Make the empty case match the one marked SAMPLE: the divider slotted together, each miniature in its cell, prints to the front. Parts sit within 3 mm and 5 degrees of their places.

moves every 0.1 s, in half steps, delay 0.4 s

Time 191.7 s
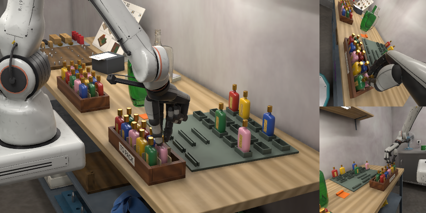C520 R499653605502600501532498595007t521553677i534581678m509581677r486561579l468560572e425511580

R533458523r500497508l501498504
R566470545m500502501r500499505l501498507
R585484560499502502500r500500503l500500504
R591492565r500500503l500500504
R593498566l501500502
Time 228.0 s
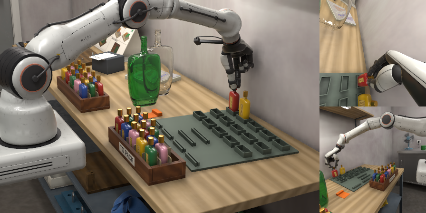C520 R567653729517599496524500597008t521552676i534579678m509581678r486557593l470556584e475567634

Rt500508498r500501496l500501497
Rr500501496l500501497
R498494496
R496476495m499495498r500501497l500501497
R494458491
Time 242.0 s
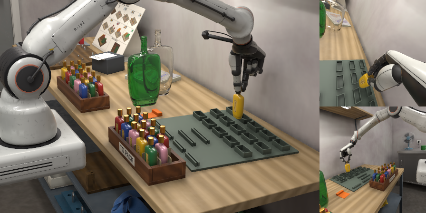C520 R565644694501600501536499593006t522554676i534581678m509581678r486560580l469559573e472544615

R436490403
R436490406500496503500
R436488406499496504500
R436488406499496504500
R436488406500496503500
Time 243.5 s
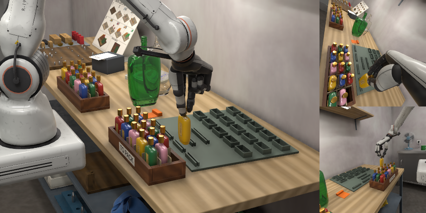C520 R516636620504600505529494595006t522554676i533581678m509581677r486560580l469559572e425511582

hold
hold
hold
hold
hold
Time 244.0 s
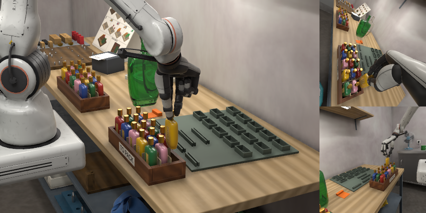C520 R506634609504600505528494596006t522554676i533581678m508581677r485561580l469559573e418510581

hold
hold
hold
R500500500
Rt500509498m500495498
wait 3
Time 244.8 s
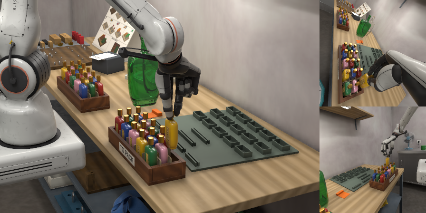C520 R506634609503600504528495596006t522554676i533581678m508581677r485561580l469559573e418510581

hold
hold
R500510500496500502500
R502524501492502504500
R500534500492502504500
R498540499
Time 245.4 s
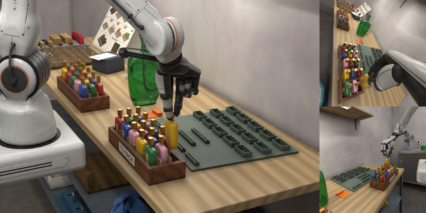C520 R506635609503600504528495596006t522554677i533581678m508581677r485561580l469559573e418511581

R498546499
R498546499
R497540500
R498530499
R500520500
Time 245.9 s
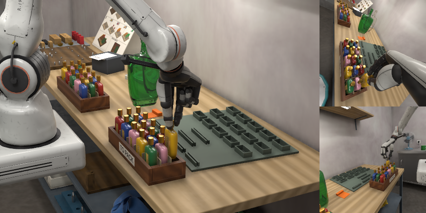C520 R506643609500600500529500596006t522554677i533581678m508581677r485561580l469559573e423511581

R500514500
hold
hold
hold
R498504499t500507498i499496499m500496499
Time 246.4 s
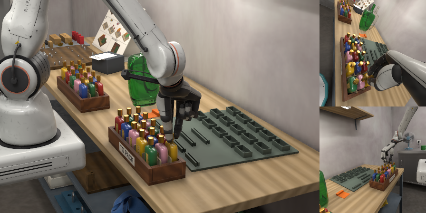C520 R506652609500600500529500596006t522554677i533581678m508581677r485561580l469559573e431513580

R498506499t500502500i500499500m500499500
Rt500499500i500501500m500501500
R498508499t500499500i500501500
R498506499t500498500i500502500m500502500
R498498499t500498500i500503500m500503500
R498476499t500493500i500506500m500507500r500499502l500499502
R498452499t500492499i500508500m500508500r500498506l500500504
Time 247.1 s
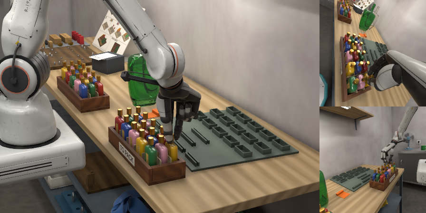C520 R506653609501600500530500596008t521552677i534581678m508581677r485561580l469559573e432513580

R500424500i500505500r500498505l501497507
R500404500t500497500m500501501r500498510l501499504
R500394500r500499507l502497505
R500394500r500499507l501498504
R501414498l501498504
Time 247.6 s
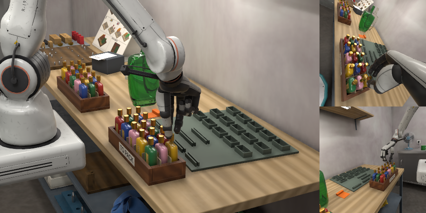C520 R506647609501600500529500596023t521545676i534589678m508589677r486559584l468559576e428512581

R500440500
R500466500l500501502
R500484500
R500494500
hold
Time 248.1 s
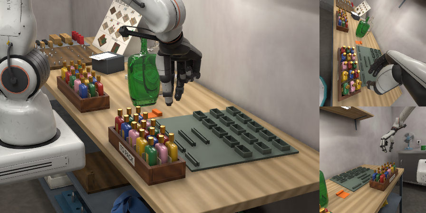C520 R506621608502600500529500596025t521543677i534590678m508589678r486557593l470555583e410510582

Rl501500500
hold
R500502500
R496514509500494500500
R490532520502486501500
R488546529502474501500
R487552533501466498500
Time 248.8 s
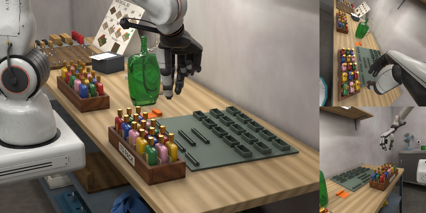C520 R506618609500600500529500596025t521543677i534590678m508589678r486557594l470556584e408510582

R485554536501464498500
R486552535503464500500
R486552535502466501500
R489552532502468501500
R491540521503478500500
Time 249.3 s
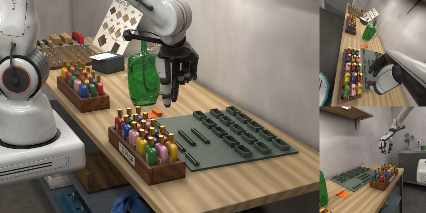C520 R504627615500600500512500599025t521543677i534590678m508589678r486557594l470556584e417510582

R493528512503488500500
R494514505
R497504500
R498500499500500500500
hold
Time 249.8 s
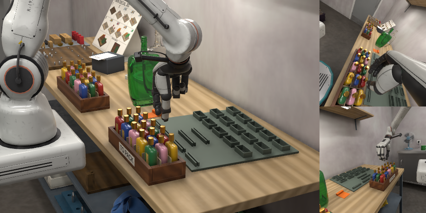C520 R501641623500600501482499598025t521543677i534590678m508589678r486557594l470556584e432513584

hold
hold
hold
R501518498t500506500i500496500m500495500
R501536498498500499500
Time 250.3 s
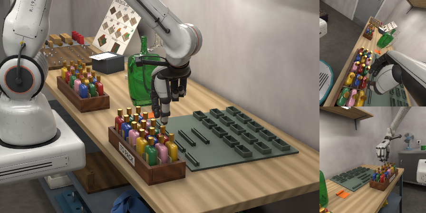C520 R500643624500600501480499598025t521543677i534590678m508589678r486557594l470556584e434513584

R500540497i500496500m500495500
R498530499t500505500i500496500m501495500
R498518499t500505500i500496500m501495500
R500508500t500505500i500496500m500494500
Rt500500499i500496500m500499499
Rt500499499i500495500m500500499
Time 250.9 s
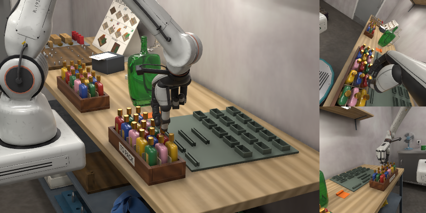C520 R501650624500600500480500598015t521549677i534586678m508584678r486557594l470556584e438515585

Rt500505499i499500500m500497499
R498500499t501511498i499499499m500495499r500501497l500500498
Rt501510498i499500499r500500496l501500496
Rt501509497i500498499r500500496
Ri500496499m499495498r500500496l501501496
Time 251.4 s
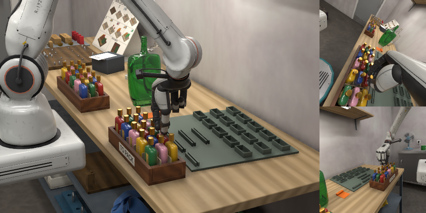C520 R501652624500600500480500598009t521550677i534580678m509580678r486557594l470556584e440515585

R498494499r500500496l501501496
R498486499t500509498r500501496
R500472500r500501496l500501497
R500460500m500495498r500501496l500501497
R500448500r500501496l500501497
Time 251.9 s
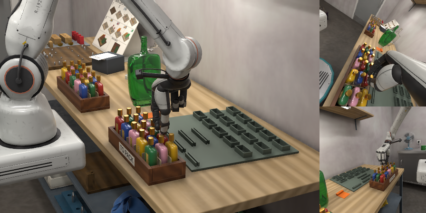C520 R501652624500600500480500598006t522553676i534582678m509579678r486557588l470556579e440515585

R498444499t500509497i498495498r500501496l500501497
R500446500t500510497m500494497
R500456500t500511497r499502498l500501498
R500474500
Rr499502499
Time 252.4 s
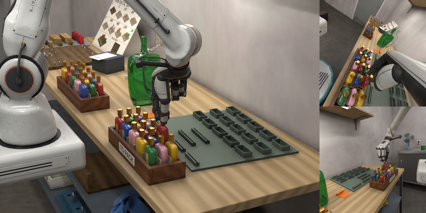C520 R501644624501600500480500598006t522554677i534582678m509579678r486558583l470558575e434514584

hold
R498498499
hold
hold
hold
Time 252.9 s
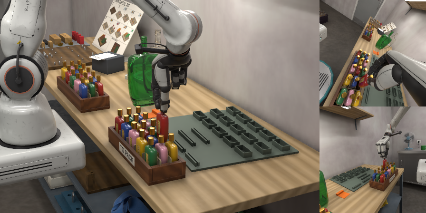C520 R501635624500600500480500598005t522554677i533582678m509578678r486560580l469559572e428512584

R498506496500496500500
R496516492501494498500
R498528493
R498538496
R498544499
R498546499
R498540499t499510496m499494497
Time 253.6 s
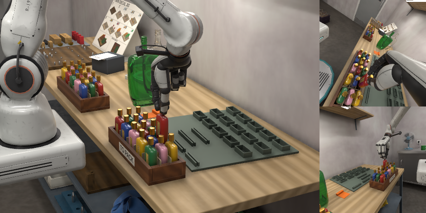C520 R500637623501600501478500597005t522554677i533582678m509578678r485560579l469559572e430512584

R498532499
R498522499
R498514499
hold
hold
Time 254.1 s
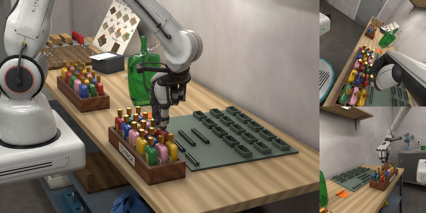C520 R500648623500600501477500597005t522554677i533582678m509578678r485560579l469559572e437515584

hold
R500492500
R500484500
R498488499503502500500
R498498499506504502500
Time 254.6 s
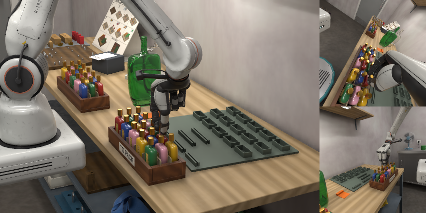C520 R500652623501600501477499597005t521554676i533582678m508578678r485560579l469559572e440515585

R500504497
R501506498
R498506499
R497506500
hold
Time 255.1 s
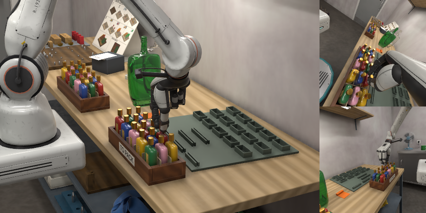C520 R500651623500600503479497598005t521554676i533582678m508578678r485560579l469559572e439515584

hold
hold
R498492499
R498484499
R500488500497498498500t499510497m500494497
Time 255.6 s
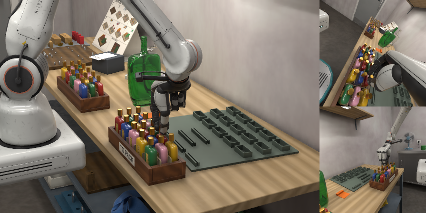C520 R500652623500600503479497598005t521554676i533582678m508578678r485560579l469559572e441516584

R499496502494498498500
R499504502
R500506500498500499500
R500506500
R498504499
